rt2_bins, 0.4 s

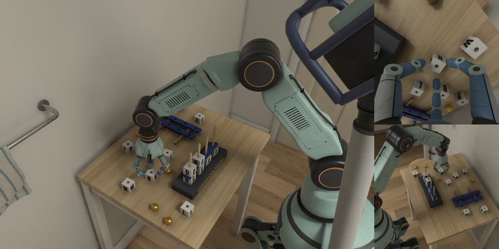R 491 124 52, 0 0 -100, 100 0 0, 50, tips 0 -33 146, 28 16 147, -28 16 147. Base. Camera 101 727 880, 30 -69 -66, -91 -42 3

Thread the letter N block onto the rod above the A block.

0 128 128 117 128 128 128 181 128 130 128 125 126 127 131 126 127 128 128 128
